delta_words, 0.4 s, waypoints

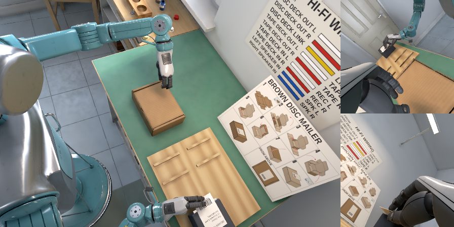R 224 795 52, 93 34 13, 34 -94 5, 0, tips 15 40 125, 21 54 126, 4 55 125. L 74 727 500, 1 100 -4, -36 4 93, 23, tips 15 -28 124, 21 -66 125, 4 -66 125. Base. Camera 1660, 13 89 44, 99 -14 0

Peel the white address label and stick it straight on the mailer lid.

R right 0t501507498i499492498m500496499 L down 4 near 20 tipaway 4 tipleft 1 open 7t500504500i500497500m500496500 B500500500
